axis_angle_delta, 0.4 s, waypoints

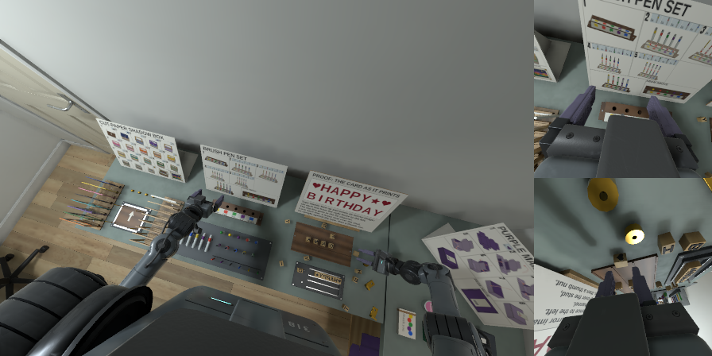R 249 -458 50, 8 57 -82, -99 14 0, 33. L 312 300 229, 67 0 -74, 0 -100 0, 94. Base. Camera 210 14 1005, 30 8 -95, 26 -97 0

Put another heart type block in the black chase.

right position: 0.1 -0.1 -0.8; rotation: -0.10 0.05 -0.99 0.5
